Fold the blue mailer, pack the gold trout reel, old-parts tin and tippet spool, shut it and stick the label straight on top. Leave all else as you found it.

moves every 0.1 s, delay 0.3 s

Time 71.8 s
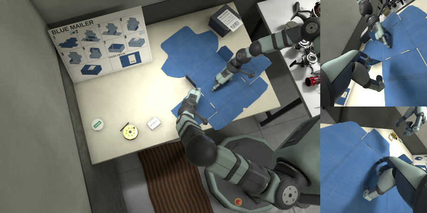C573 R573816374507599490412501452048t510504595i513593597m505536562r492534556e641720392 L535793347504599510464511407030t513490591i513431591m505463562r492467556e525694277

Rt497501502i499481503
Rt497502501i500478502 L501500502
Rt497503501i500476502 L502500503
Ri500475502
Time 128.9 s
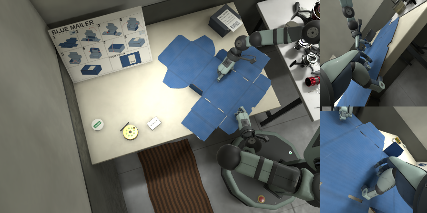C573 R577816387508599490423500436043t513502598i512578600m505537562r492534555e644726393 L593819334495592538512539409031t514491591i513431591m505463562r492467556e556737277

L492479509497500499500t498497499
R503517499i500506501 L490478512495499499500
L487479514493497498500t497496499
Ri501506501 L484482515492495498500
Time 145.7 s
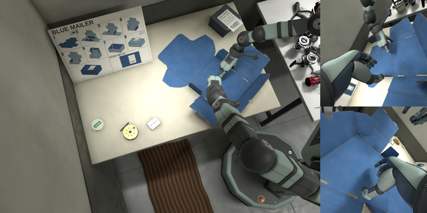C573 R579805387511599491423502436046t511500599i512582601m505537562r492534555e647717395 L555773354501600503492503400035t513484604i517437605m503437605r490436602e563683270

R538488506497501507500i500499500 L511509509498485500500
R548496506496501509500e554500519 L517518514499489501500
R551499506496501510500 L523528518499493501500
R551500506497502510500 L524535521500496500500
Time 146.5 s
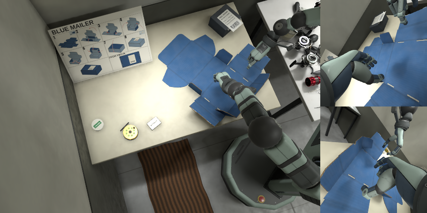C573 R608789391491599485422484439042t513502599i513577600m505537562r492534555e683703405 L568786364500600499526499404035t513484604i517437605m503437605r490436602e570686287

R549506505498500506500e551522488 L500500497
R545509507e543523487
R541511508e536529485
R530509506500500499500
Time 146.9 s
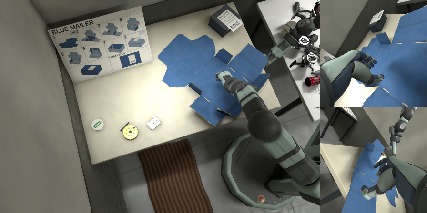C573 R629791394478596482424471441042t513502599i513577600m505537562r492534555e709709403 L570790366500600499528499404035t513484604i517437605m503437605r490436602e572690293

R515504501
R505500499500500499500
hold
hold
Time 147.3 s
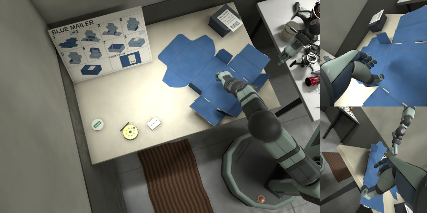C573 R644795396476595481425469442042t513502599i513577600m505537562r492534555e726722397 L570791366500600499528499404035t513484604i517437605m503437605r490436602e572691293

hold
hold
L501498497
L501498496
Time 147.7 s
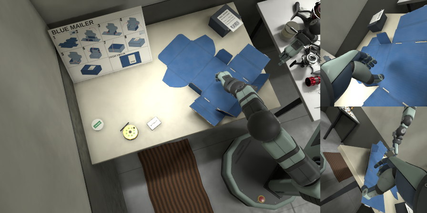C573 R644795396477595481425470442042t513502599i513577600m505537562r492534555e727723396 L570791366500600499528499404035t513484604i517437605m503437605r490436602e572691293

hold
hold
hold
L500522499t500503500i500498500m500498500r500498500
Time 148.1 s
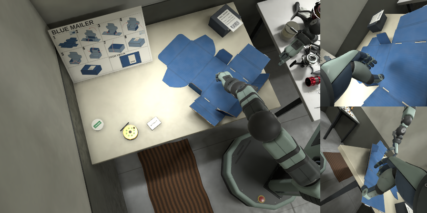C573 R644795396477595481425470442042t513502599i513577600m505537562r492534555e726723396 L570790366500600499528499404035t513484604i517437605m503437605r490436602e572690293

L500545499t500505500i500496500m500496500r500496500
L499555499
L499550499
L500531498
hold
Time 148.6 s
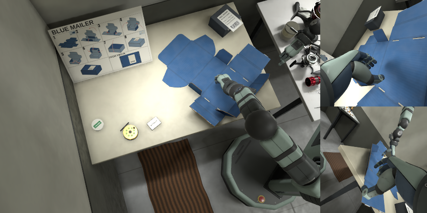C573 R644795396477595481425470442042t513502599i513577600m505537562r492534555e726723396 L570800366500600499528499404039t513486604i518435605m503435605r490434602e571697296

hold
hold
L500500499
L500506499
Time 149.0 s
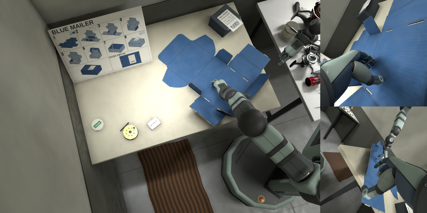C573 R644795397477595481425470442042t513502599i513577600m505537562r492534555e727723396 L570814366500600499528499404043t513489604i518433605m503433605r490432602e570708299

L501511499
L501511499
L501510497
L500511497i500497500
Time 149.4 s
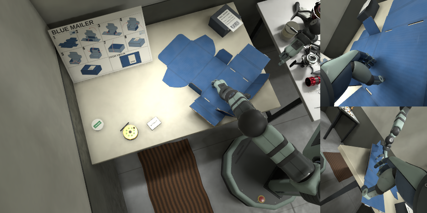C573 R644795396477595481425470442042t513502599i513577600m505537562r492534555e726723396 L570815366500600499528499404043t513489604i518433605m503433605r490432602e570709299

Lm501499500
Lm501498501
Lt501498501i501495501
hold
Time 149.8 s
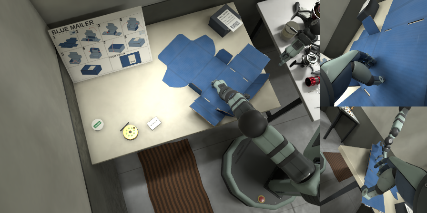C573 R644795396476595481425470441042t513502599i513577600m505537562r492534555e726723396 L570815366500600500528500404043t512490604i517435605m503434605r490432602e570711300

Rt513507502i500507500m500500505r500500501 Li501494501m500497501
Rt536525499i503518498m499509527r500499513 Lt500497501
Rt546545487i505533490m498545543r497521540 Li500493501m500497501
Rt534560472i507534484m499582523r494565539 Lt500497500i500493500
Rt505561465i507524485m500581494r494582514 Li500493500m499497501
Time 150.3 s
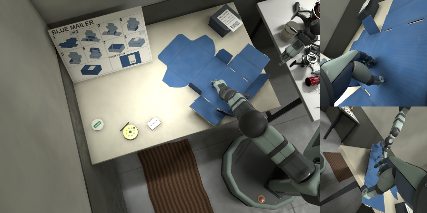C573 R644795396477595481425470442042t516503599i513578600m505537563r492534556e726723396 L570815366500600500528500404043t513490605i518435605m504433605r490432602e570711300

Rt488544473r497562489
Rt485522486m500509493 Li500495500
Rt492504500i502497503m500492506r500508493 L501511496m500496501
Rt494494510i502491509m500454517r501482511 Lt500496500
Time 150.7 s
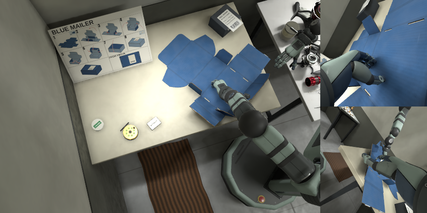C573 R644795396477595481425470442037t566564575i520617586m503612600r486591601e726723396 L570815366500600500528500404045t513490605i518432605m504433605r490432602e570711300

Rt490487515i502485512m501420495r504436510 Li500498500
Rt482484514i501478515m501424460r506417477 Li500499500
Rt480487508m499458449r505441453 Lt501496500
Rt486495501m500490467r502479455 Li500500501
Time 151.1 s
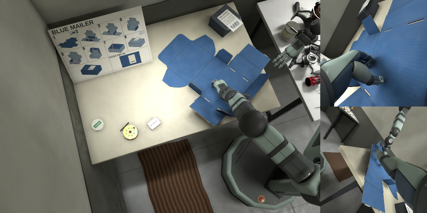C573 R644795396477595481425470442017t550583566i523616586m504609600r486613590e726723396 L570815366500600500528500404046t512490605i518429605m503433605r490432602e570711300

Rt494498500i500495502 Li500501500m500496501
Rt499498501i500497501m500500496 Lt501495500
R499502500r500500498 Lt501496500i500499500m500498501
R498513501500498503500t500498501r500500499 L501513496t501492500i500503500m500501500
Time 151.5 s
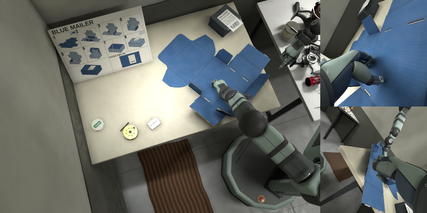C573 R644795396477595481425470442000t529568579i524595601m505534557r492531557e726723396 L570815366500600500528500404046t512490604i518430605m503433605r490432602e570711300

R497525500501495506500 L501514496t501487499i500506500m500503500
R496531499501494508500 Lt501485498i500507499m500504499
R490533498501495507500e461504516 Lt501486498
R484534495500496505500e457512515 L501514496t501487499i500506500m500502500
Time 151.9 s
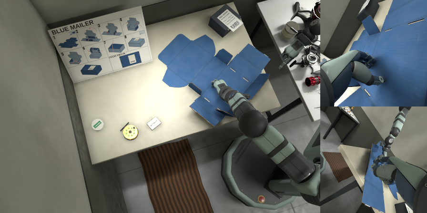C573 R644797396475595481426468441000t528566580i524592602m505534553r492532550e724719398 L570815366500600500528500404046t512490604i518430605m503433605r490432602e570711300

R478529494 Lt501490499i500505500m500499500
R475521497 Lt501492500i500503501m500498501
R474506504 Lt501494500i500502500
R476492512 Lt501494500i500501500m500498500
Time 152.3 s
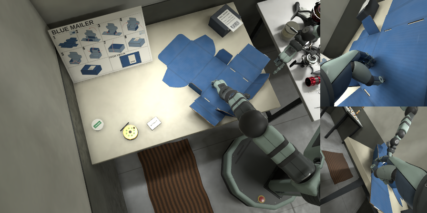C573 R640811395468592479434463435000t528566580i524592602m505534553r492532549e707719405 L570815366500600500528500404044t512490604i518431605m503436604r490432602e570711300

R475485513 Lt501495500
R472484507
R470485499 Li500500501m500498501
R469488491 L501514495m500499501
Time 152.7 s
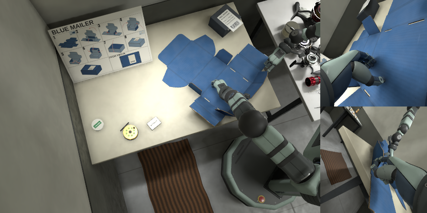C573 R630814397468592479435462435000t528566580i524592602m505534553r492532549e697724407 L570815367500600500528500404045t512491604i518432605m503435605r490432602e570711300

R471493484i500502499 Lt501494500i500501500
R475497478i500503499
R481502474i500504499
R487506471 Li500500501
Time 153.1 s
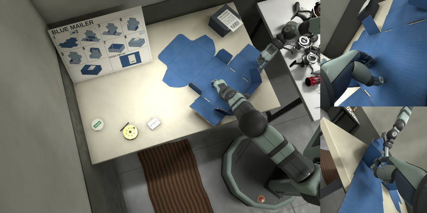C573 R618808397468592479435462435000t528566580i524590603m505534553r492532549e690722407 L570815367500600501528501404046t512491604i518432605m503434605r490432602e570711300

R492508474
R495506481i500502499
R495498499i500502499
R492488520e502497501 Lt501495500
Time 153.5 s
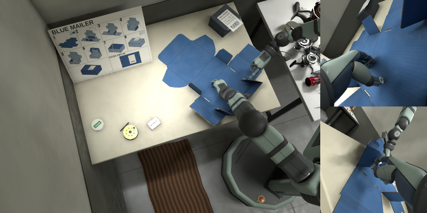C573 R609809387467592479434462435000t528566580i524593602m505534553r492532549e684722407 L570815367500600500528500404046t512492604i518432605m503435605r490432602e570711300

R494483534i500501499
R499483539 Li500499500
R511487539498503500500i500498501 Lt501496501
R522491538495506500500 Lm500498500
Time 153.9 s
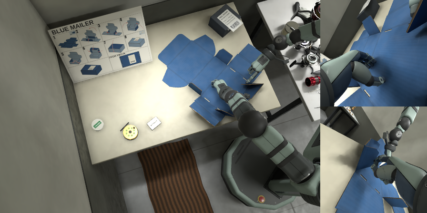C573 R607808386467592479435462435000t528566580i524595601m505534553r492532549e683722407 L570815367500600501528501404045t512491604i518432605m503434605r490432602e570711300

R530493537494507500500
R531494536494507500500 Lt501494500i500500501m500499500
R522496525496505500500 Lt501492500i500501500
R509499510 Lt501489499i500503500m500501500
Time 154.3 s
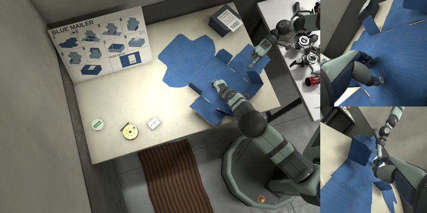C573 R611802403466591477432460439000t528566580i524594602m505534553r492532549e689721407 L570815367500600501528501404045t512492604i518432605m503434605r490432602e570711300

hold
Lt501490500i500503500
Lt501491500i500502500
Lt501492500i500501500
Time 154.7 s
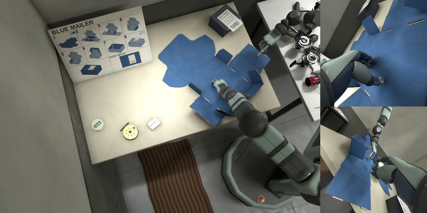C573 R621800413464590474428456446000t528566580i524593602m505534553r492532549e696723407 L570815367500600500528500404046t512491604i517432605m503434605r490432602e570711300

Lt501493500m500500501
R498500499
hold
Lt501494500
hold
Li500500501m500499500
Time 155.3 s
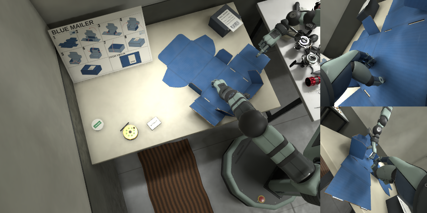C573 R621800413464590474428456446000t528566580i524593602m505534553r492532549e696723407 L570815367500600500528500404046t512491604i517432605m503434605r490432602e570711300

hold
Rt499492509i499499500m500499506r500499501
Rt496471523i497498502m500503527r500497514
Rt491446525i495497502m499523545r499514543
Rt489441516i495497502m499550543r498542551
Rt489451502m499547524r498556535
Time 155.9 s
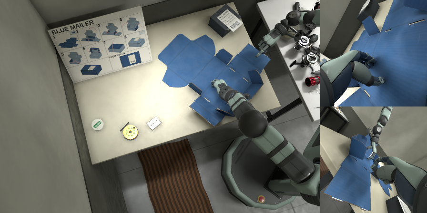C573 R621800413464590474428456446000t527564582i524592602m505533555r492531550e696723407 L570815367500600501528501404046t512492604i517433605m503433605r490432602e570711300

Rt493471496m500530506r499546510
Rm500516500
Rr500510498
Lt501493500
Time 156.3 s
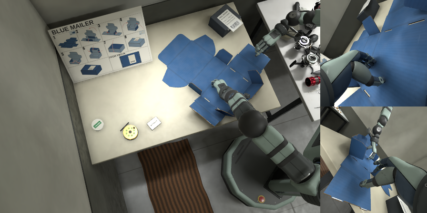C573 R621800413464590474428456446065t517503607i518589604m503573606r490566604e696723407 L570815367500600501528501404046t512492604i517433605m503433605r490432602e570711300

R503502503498502501500t499507501i500494501m500496499r500497500 Lt501491500i500501500m500501500
R512506508497505504500t499511501i500491501m500491499r500493500
R520510511496506506500t500513501i500489501m500489500r500490500
R523511513495507507500t500512500i500490500m500489500r500490500 Lt501492500
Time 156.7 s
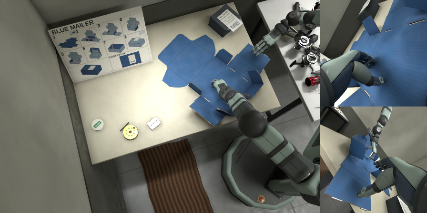C573 R621800413464590474428456446081t513490603i518589604m503589606r489589602e696723407 L570815367500600501528501404046t512492604i517433605m503433605r490432602e570711300

R519509511496506505500t500512500i500490500m500489500r500489500
R509504505t500507500i500489500m500489500r500489500 Lt501493500
Rt500507500i500490500m500490500r500489500 Li500501500
R498500499t500505500i500495500m500495500r500495500
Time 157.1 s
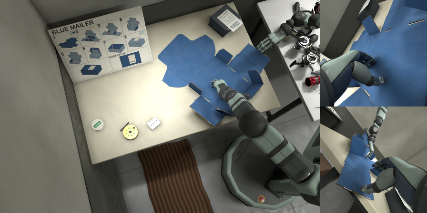C573 R628803418455585473428448455061t513504604i518577606m503577605r490579602e702731406 L570815367500600501528501404046t512491604i517432605m503434605r490432602e570711300

Ri500497500m500496500r500495500
Rt500503500i500497500m500499500
R499505500500500501500t500501500i500499500m500499500
R499516500499500502500t500503500i500497500m500499500
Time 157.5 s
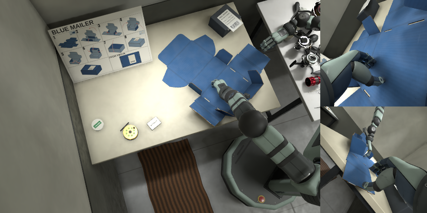C573 R630804419453584473427446458039t513513604i518565605m504565605r490566602e703733405 L570815367500600501528500404046t512491604i517432605m503434605r490432602e570711300

R499524499t500501500i500501500
R499525498499500502500i500501500
R497519495499500502500t500499500
R493510491
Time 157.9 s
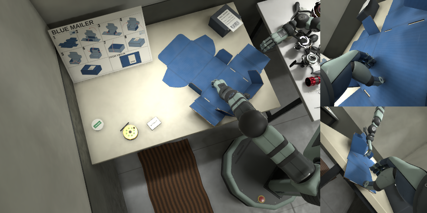C573 R630807419452583472428444458035t513516604i518563605m504564605r490564602e702737404 L570815367500600500528500404046t512491604i517432605m503434605r490432602e570711300

R489500489
R489496489
R490492490
R491486491
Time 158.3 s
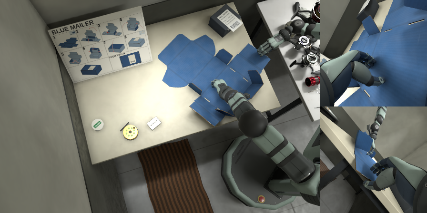C573 R629815417450582471430442459035t513516604i518563606m504563605r490564602e699745403 L570815367500600500528500404046t512491604i517432605m503434605r490432602e570711300

R491477491500500499500
R491467490501500498500e514466504
R489461488502500496500t500502500e516462502
R485460484503500494500e514463501
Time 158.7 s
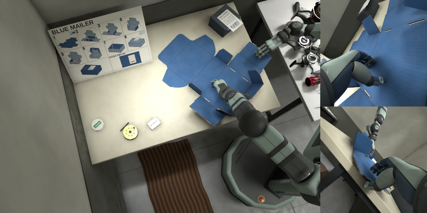C573 R625812413450582471430442459036t512514604i518563606m504563605r490564602e699740404 L570815367500600500528500404046t512491604i517432605m503434605r490432602e570711300

R481463480504500493500e510470499
R478466477505500492500
R475470474506499490500
R473475471507499489500t501502501
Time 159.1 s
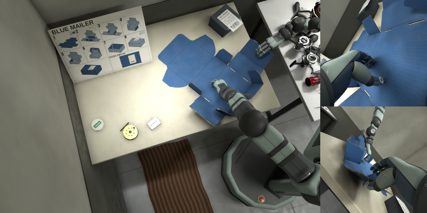C573 R620796408454585474427447457036t512515604i518563606m504563605r490564602e705724405 L570815367500600500528500404046t511491604i517432605m503434605r490432602e570711300

R470481468507500489500
R468488467506500489500t501503500
R467494466506500489500
R468500465506500490500
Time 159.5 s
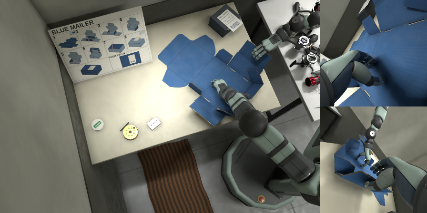C573 R611784397467592481421462453036t512514605i518563606m504563605r490564602e703713405 L570815367500600500528500404046t512491604i517432605m503434605r490432602e570711300

R468506465506500491500e452489496
R469513467505500491500
R477512476504500493500
R493502492t501500500
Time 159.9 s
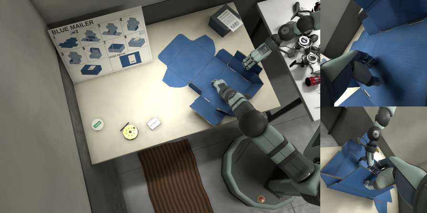C573 R598781383482598490416479450034t513516605i518563606m504563605r490564602e686704405 L570815367500600500528500404046t512491604i517432605m503434605r490432602e570711300

R509493510500500501500
R521487524498500504500 L501515495
R527486531497500504500
R529489533497500504500t501501499
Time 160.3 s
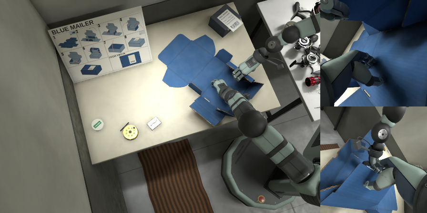C573 R589784374492600496414491450035t512515605i518563606m504563605r490564602e671701403 L570815367501600501528500404046t512491604i517432605m504434605r490432602e570711300

R528494534497500504500
R528498534
R526495531t499500500
R521485525e524502497
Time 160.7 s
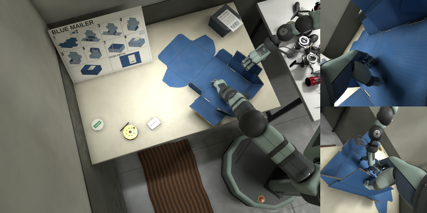C573 R600779385486599492415484450035t513516605i518563606m504563605r490564602e688702405 L570815367500600500528500404046t511491604i517432605m503434605r490432602e570711300

R508476510501500498500
R487473488502500496500
R478478477502500496500
R485489484
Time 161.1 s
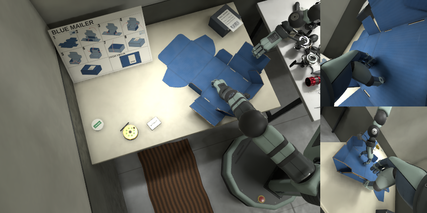C573 R612775398484598491415481450035t513516604i518563606m504563605r490564602e701704404 L570815367500600500528500404046t512491604i517432605m503434605r490432602e570711300

hold
R500501500500500500500
hold
R498500500
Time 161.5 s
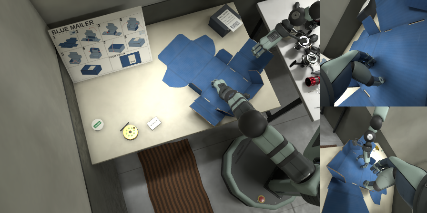C573 R607766393488599493415486450035t513516604i518563606m504563605r490564602e697698403 L570815367501600501528500404046t512491604i517432605m504434605r490432602e570711300

R491501504500501499500
R477503514501503498500
R466505521502504498500
R461505523501504498500
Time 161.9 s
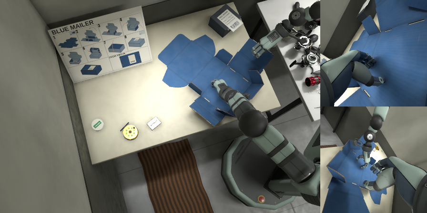C573 R607766393488599493415486450035t513516604i518563606m504563605r490564602e697698403 L570815367500600500528500404046t511491604i517432605m503434605r490432602e570711300

R462505523501504498500
R464506523502504498500
R469510521501503496500
R477514517499498493500
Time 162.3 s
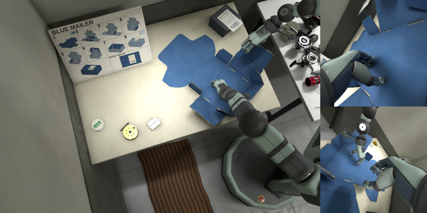C573 R595768401490599495412489454035t513516604i518563606m504563605r490564602e683696403 L570815367500600500528500404046t512491604i517432605m503434605r490432602e570711300

R484519513497494491500
R490522511496491490500
R494524510495490489500
R494524509495490489500
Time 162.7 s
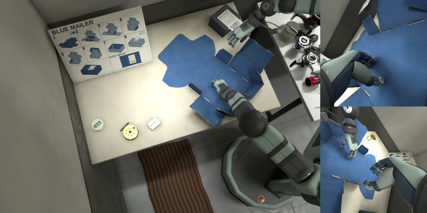C573 R582772410497600495410495456035t513516604i518563606m504563605r490564602e666699401 L570815367500600500528500404046t512491604i517432605m503434605r490432602e570711300

R495521506496492490500
R497511502498495495500
hold
hold
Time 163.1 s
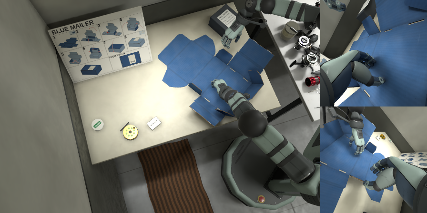C573 R580782414514598488418505443035t513516604i518563606m504563605r490564602e647712395 L570815367500600500528500404046t512491604i517432605m503434605r490432602e570711300

hold
hold
R499518500500501499500
R498533500
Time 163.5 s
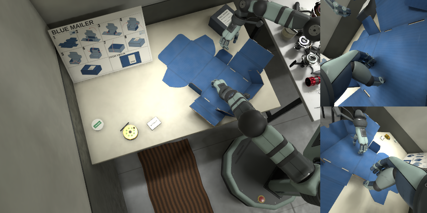C573 R579785414519597487421508440035t513516604i518563606m504563605r490564602e642718392 L570815367500600500528500404046t512492604i517432605m503434605r490432602e570711300

R499534500
R499525500
R500521499
R500513498
